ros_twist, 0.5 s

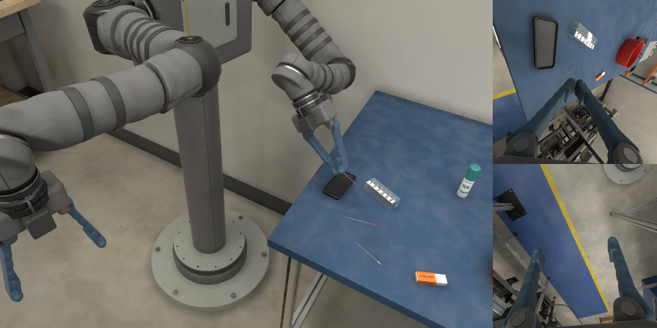R 441 -615 223, 0 0 -100, 0 100 0, 124. L 557 0 105, 68 -1 -73, 73 14 67, 0. Camera 919 -661 784, -53 51 -68, 70 72 0

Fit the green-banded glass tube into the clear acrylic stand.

right_twist: {linear: {x: 0.000, y: 0.000, z: 0.000}, angular: {x: 0.00, y: 0.00, z: 0.00}}
right_gripper: {position: 0.124}
left_twist: {linear: {x: 0.094, y: 0.101, z: 0.011}, angular: {x: -1.04, y: 0.47, z: 1.17}}
left_gripper: {position: 0.000}
